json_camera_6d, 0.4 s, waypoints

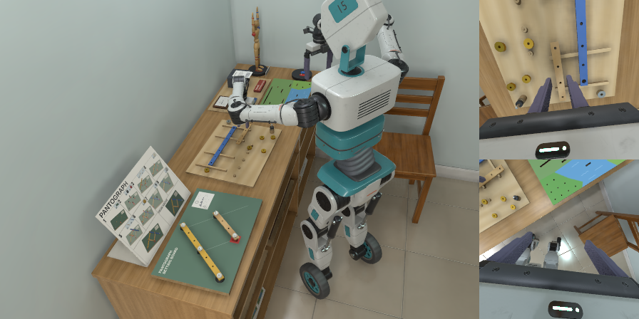R 389 -433 1986, 8 75 66, 84 -40 36, 128. L 19 -184 2117, 8 75 66, -93 -19 32, 36. Base. Camera 1344, -8 -75 -66
{"right": {"position": [0.389, -0.433, 1.986], "rotation": [-0.533, -0.526, 0.662, 0.842, -0.402, 0.359], "gripper": 0.128}, "left": {"position": [0.019, -0.184, 2.117], "rotation": [-0.366, 0.639, -0.677, -0.927, -0.188, 0.324], "gripper": 0.036}, "base": [0.000, 0.000, 0.000]}

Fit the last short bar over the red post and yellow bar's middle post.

{"right": {"position": [0.389, -0.433, 1.986], "rotation": [-0.533, -0.526, 0.662, 0.842, -0.402, 0.358], "gripper": 0.128}, "left": {"position": [0.022, -0.147, 2.150], "rotation": [-0.366, 0.633, -0.682, -0.927, -0.188, 0.323], "gripper": 0.036}, "base": [0.000, 0.000, 0.000]}
